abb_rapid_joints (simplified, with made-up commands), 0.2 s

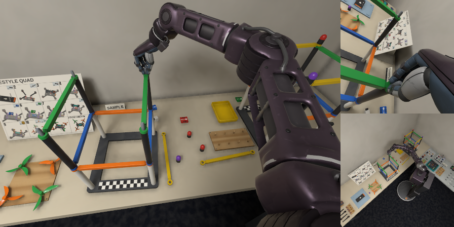R joints 99 36 -95 63 113 -60 -29, 631 -151 1148, 0 0 -100, 63 78 0, 4, tips 13 30 104, 17 45 105, 4 48 105, -11 43 102, -23 44 92. Torso joints 758. Base. Head -23 47. Camera 124 -33 1479, 63 -26 -73, -39 -92 0
MoveAbsJ [98.8,36.4,-95.2,62.7,113.4,-60.1,-29.2], v10, fine, tool0;
g_MoveTo 4.3;
Set_thumb [12.7,29.9,104.3];
Set_index [17.3,45.1,105.1];
Set_middle [3.6,48.5,105.0];
Set_ring [-10.9,42.6,101.8];
Set_little [-23.5,44.4,91.7];
Set_torso [758.5];
Set_base [0.0,0.0,0.0];
Set_head [-22.8,47.1];

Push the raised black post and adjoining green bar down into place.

MoveAbsJ [98.9,36.4,-95.2,62.6,113.4,-60.3,-29.2], v10, fine, tool0;
g_MoveTo 20.3;
Set_thumb [12.7,21.4,104.3];
Set_index [17.3,57.8,105.0];
Set_middle [3.6,57.6,104.9];
Set_ring [-10.9,54.4,101.8];
Set_little [-24.0,57.2,92.3];
Set_head [-22.8,47.2];
